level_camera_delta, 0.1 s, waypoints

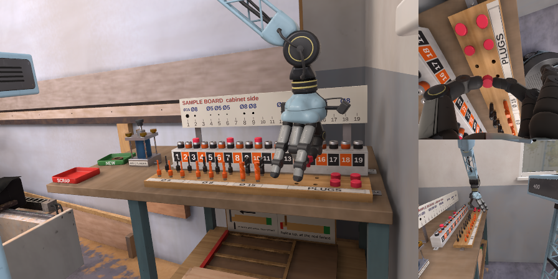R 231 235 743, 2 100 2, -69 3 -72, 16, tips 0 -23 157, 30 112 166, 0 17 159, -30 110 169. Base. Camera 311, -2 20 98, 99 10 0

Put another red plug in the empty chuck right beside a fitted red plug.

R477469568500512500486t500515493i500489507m500476486r500496502 B500500500
